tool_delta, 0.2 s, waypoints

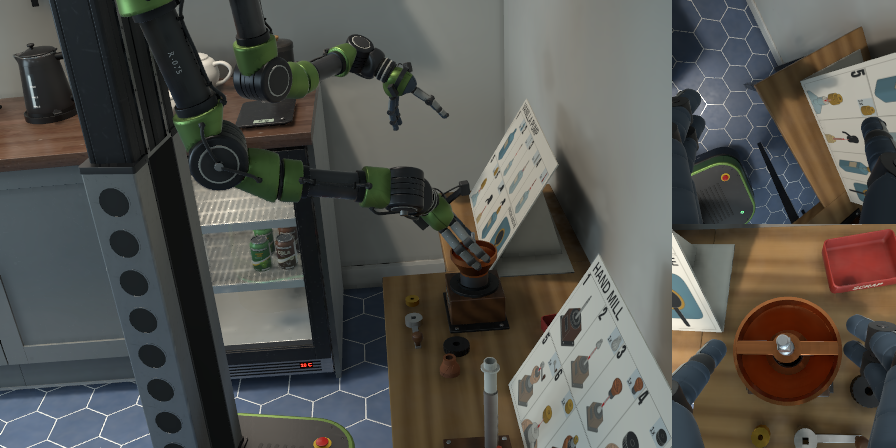R 193 816 1446, 62 79 5, 8 0 -100, 99, tips 0 -58 145, 12 58 147, -12 58 147. L 142 746 2017, 41 91 10, 79 -30 -54, 126, tips 0 75 145, 12 -74 147, -12 -74 147. Base. Camera 974, -5 45 89, 99 10 0

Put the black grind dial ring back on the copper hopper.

R521500471500500500504t500498500i500501500m500502500 L500500500 B500500500
